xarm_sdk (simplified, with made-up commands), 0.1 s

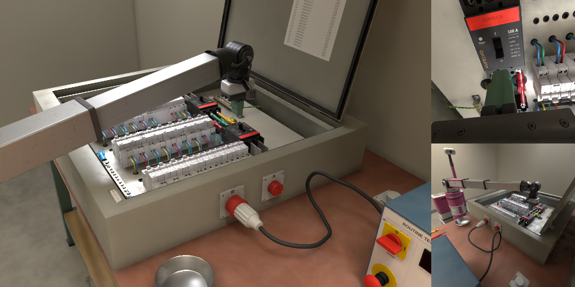R 1159 192 118, 0 0 -100, -100 1 0, 0. Camera 474 -790 694, 45 73 -51, 85 -52 0
arm.set_servo_cartesian([1159.5, 191.9, 118.1, -179.8, -0.3, -90.4])
arm.set_gripper_position(0)

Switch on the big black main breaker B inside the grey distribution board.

arm.set_servo_cartesian([1159.3, 206.4, 92.4, -179.7, -0.1, -90.3])
arm.set_gripper_position(11)
